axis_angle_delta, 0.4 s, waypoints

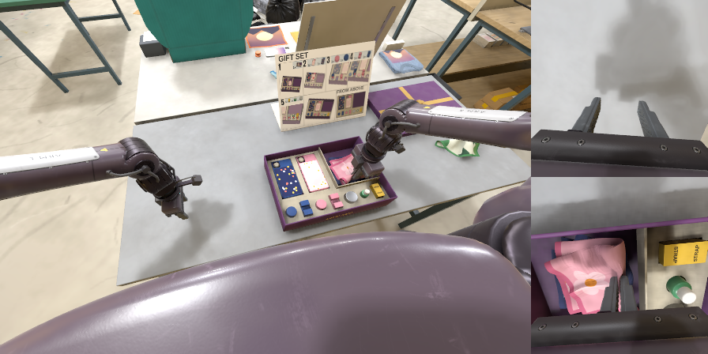R 405 -438 45, 0 0 -100, -100 1 0, 3. L 428 191 48, 0 0 -100, -100 0 0, 55. Base. Head -14 60. Camera 120 -18 692, 48 -12 -87, -24 -97 0

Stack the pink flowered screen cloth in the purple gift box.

right position: 0.0 0.0 0.0; rotation: -0.96 0.27 0.10 0.1; gripper: 2.8
left position: 0.0 0.1 0.0; rotation: -0.66 -0.41 -0.63 0.4
base: 0.0 -0.1 0.0
head: -0.7 -0.3
